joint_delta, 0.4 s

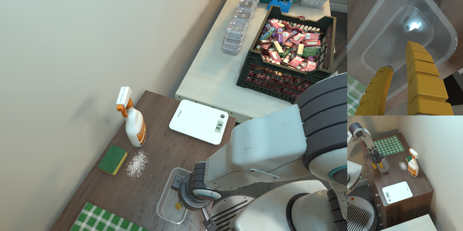R joints -56 32 132 8 41, 256 294 29, 8 12 -99, 27 -96 -9, 43. Torso joints 511. Camera 158 366 668, 54 -20 -82, -38 -93 -2

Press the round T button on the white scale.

R505442497562498460
